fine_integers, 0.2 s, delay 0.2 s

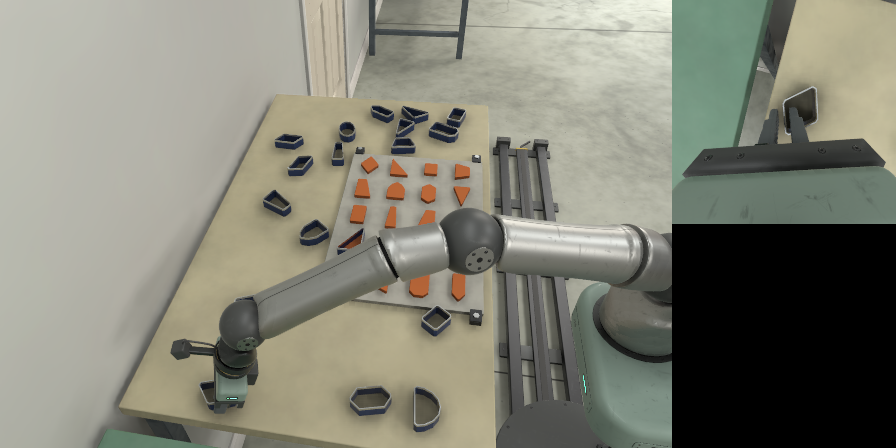R 784 264 27, 33 12 -94, 35 -94 0, 15. Base. Camera 449 691 915, 17 -70 -69, -98 -18 -5
78386,26443,2708,-29873,-5359,-5411,1527,0,0,0

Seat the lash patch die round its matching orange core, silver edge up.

78390,26432,2679,-29792,-5322,-5416,27,0,0,0
